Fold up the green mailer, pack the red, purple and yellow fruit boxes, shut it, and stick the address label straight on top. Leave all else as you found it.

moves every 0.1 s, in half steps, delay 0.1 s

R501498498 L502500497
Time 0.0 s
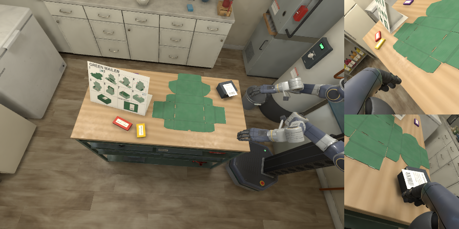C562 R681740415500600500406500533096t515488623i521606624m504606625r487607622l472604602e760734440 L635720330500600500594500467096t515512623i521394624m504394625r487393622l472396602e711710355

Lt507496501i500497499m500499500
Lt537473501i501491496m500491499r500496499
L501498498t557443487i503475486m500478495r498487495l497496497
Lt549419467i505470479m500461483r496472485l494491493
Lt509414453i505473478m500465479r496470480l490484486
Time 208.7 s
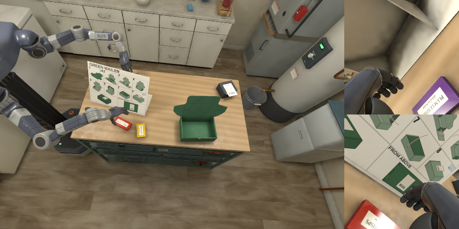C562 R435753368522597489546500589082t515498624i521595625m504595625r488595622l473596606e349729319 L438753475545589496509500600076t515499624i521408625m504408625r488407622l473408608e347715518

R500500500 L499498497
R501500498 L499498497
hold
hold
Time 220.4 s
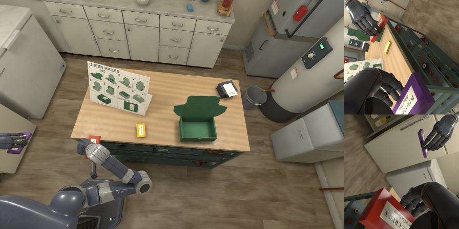C562 R414725309501591542400500503053t515512625i521580625m505580625r488581622l473576610e482736268 L319725313501590543400499504047t515484624i521420625m504423625r488429622l473426609e236701248

B500496500
B500491500
B500485501
Rt502529495i499484498 B500479501
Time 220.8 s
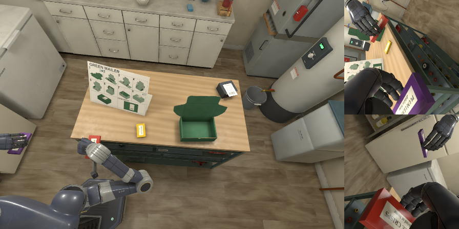C562 R414725310502591542400500503053t515512625i521580625m505581625r488581622l473576610e485735268 L319725313501590543400500503047t515484624i521420625m504423625r488429622l473426609e239701247

B500473501
B500467502
B501463502
B501459502
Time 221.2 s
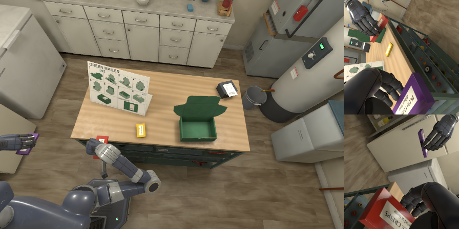C562 R426725310501591542400500502053t516512625i520580625m505581625r488581622l473576610e496736268 L331725312501590543400500503047t515484624i521420625m504423625r488429622l473426609e250701246

B501454503
B501449503
B501445503
Rt500529494 B501442503
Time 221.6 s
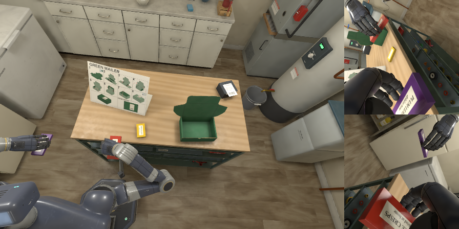C562 R445725310501591542400500502053t516512625i520580625m505581625r488581622l473576610e516735270 L350725312501590543400500502047t515484624i521420625m504423625r488429622l473426609e270701245

B501439504
B501436504
B501433504
B501431504
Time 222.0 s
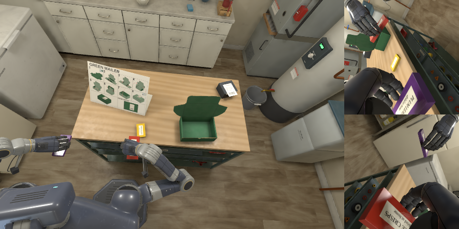C562 R471725311500591542400500501053t516512625i520580625m505581625r488581622l473576610e542735271 L376725312500590543400500501047t515484624i521420625m504423625r488429622l473426609e297701244

B501430504
B501429504
B501428504
B501428504
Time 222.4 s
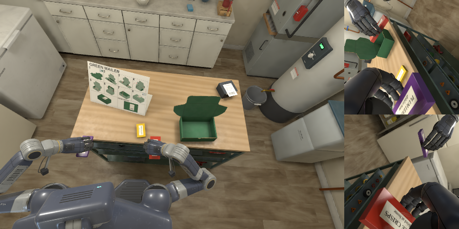C562 R501725312500591542400500499053t516512625i520580625m505581625r488581622l473576610e572735273 L406725311499590543400500499047t515484624i521420625m504423625r488429622l473426609e327701243

B501429504
B501429504
B501430504
B501432504
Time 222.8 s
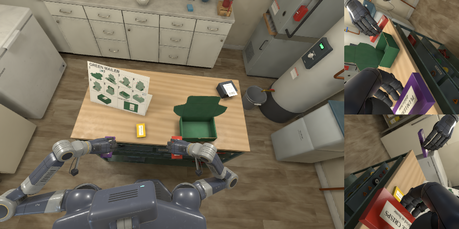C562 R532725313499591542400500498053t516512625i520580625m505581625r488581622l473576610e603735275 L437725312499590543400500498047t515484624i521420625m504423625r488429622l473426609e359701242

B501434504
B501436504
B501439503
B501442503
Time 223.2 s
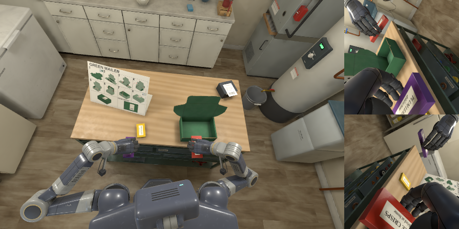C562 R560725315499591542400500497053t516512625i520580625m505581625r488581622l473576610e632736278 L465725312498590543400499497047t515484624i521420625m504423625r488429622l473426609e388701242

B501446503
B501450503
B501454503
B501459502
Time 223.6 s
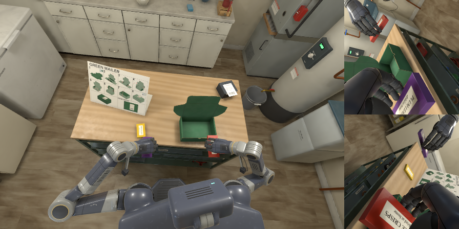C562 R584725317498591542400500496053t516512625i520580625m505581625r488581622l473576610e656736280 L489725313498590543400499496047t515484624i521420625m504423625r488429622l473426609e412701242

B500464502
B500469502
B501474502
B501480501
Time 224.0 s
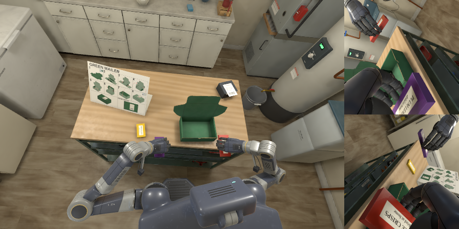C562 R600725318498591542400500495053t516512625i520580625m505581625r488581622l473576610e672736282 L505725314497590543400499495047t515484624i521420625m504423625r488429622l473426609e428701242

Lt503473494i498520496m502508498 B500485501
Rt499529494 B500491500
hold
hold
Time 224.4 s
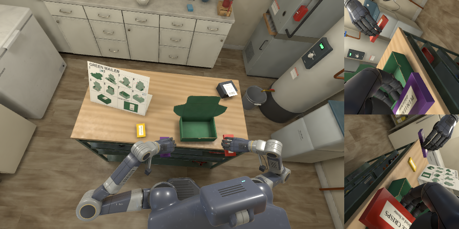C562 R607725319498591542400500495053t515512625i520580625m505581625r488581622l473576610e679736283 L512725314497590543400499495047t516484624i521420625m505423625r488429622l473426609e435701242

hold
hold
hold
hold
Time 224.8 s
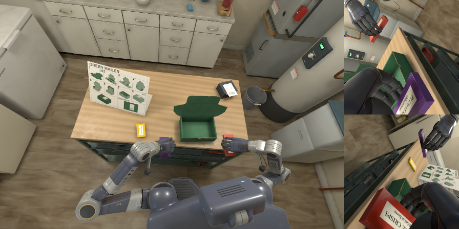C562 R606725319498591542400500495053t515512624i520580625m505581625r488581622l473576610e679735283 L511725314498590543400500495047t516484624i520420625m505423625r488429622l473426609e435701242

L518532519513502494500
Re500498500 L537564542527506489500e496560517
Re500498500 L553572547533506486500t501472494e498564521
L559564544533502486500
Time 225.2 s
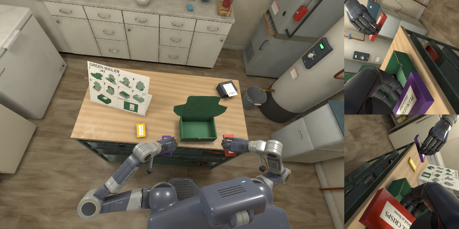C562 R606725319498591542400500495053t515512624i520580625m505581625r488581622l473576610e679735283 L515732320502586551400504497047t516484624i520420625m505423625r488429622l473426609e435708244

L566544535528498487500
L567528526523494491500e503494560
L574516523517492492500
L589500526509492494500
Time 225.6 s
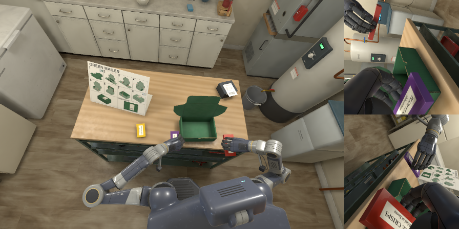C562 R606725319498591542400500495053t515512624i520580625m505581625r488581622l473576610e679735283 L529743329507574567401512497047t515484624i520421625m505423625r488429622l473426609e435714254

L595488535501492496500
L594480546490492501500
L590480553481496507500
L585482560478502512500
